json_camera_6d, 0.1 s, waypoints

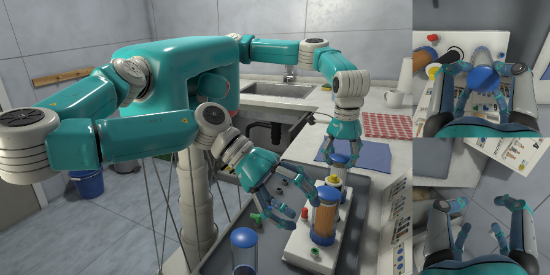R 161 118 461, 73 65 -20, 20 -49 -85, 62, tips 0 -38 123, 38 0 123, 0 38 123, -38 0 123. L 376 62 759, 8 91 41, -22 -38 90, 51, tips 0 34 123, 30 0 123, 0 -30 123, -35 0 123. Base. Camera 566, -7 -91 -40
{"right": {"position": [0.161, 0.118, 0.461], "rotation": [0.650, -0.580, 0.491, 0.202, -0.492, -0.847], "gripper": 0.062, "thumb": [0.000, -0.038, 0.123], "index": [0.038, 0.000, 0.123], "middle": [0.000, 0.038, 0.123], "ring": [-0.038, 0.000, 0.123]}, "left": {"position": [0.376, 0.062, 0.759], "rotation": [-0.973, 0.160, -0.167, -0.217, -0.384, 0.897], "gripper": 0.051, "thumb": [0.000, 0.034, 0.123], "index": [0.030, 0.000, 0.123], "middle": [0.000, -0.030, 0.123], "ring": [-0.035, 0.000, 0.123]}, "base": [0.000, 0.000, 0.000]}

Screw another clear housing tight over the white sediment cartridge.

{"right": {"position": [0.161, 0.118, 0.462], "rotation": [0.650, -0.583, 0.487, 0.202, -0.485, -0.851], "gripper": 0.061, "thumb": [0.000, -0.037, 0.123], "index": [0.038, 0.000, 0.123], "middle": [0.000, 0.037, 0.124], "ring": [-0.037, 0.000, 0.123]}, "left": {"position": [0.376, 0.061, 0.759], "rotation": [-0.972, 0.164, -0.168, -0.220, -0.387, 0.895], "gripper": 0.037, "thumb": [0.000, 0.035, 0.123], "index": [0.029, 0.000, 0.124], "middle": [0.000, -0.030, 0.124], "ring": [-0.035, 0.000, 0.124]}, "base": [0.000, 0.000, -0.001]}
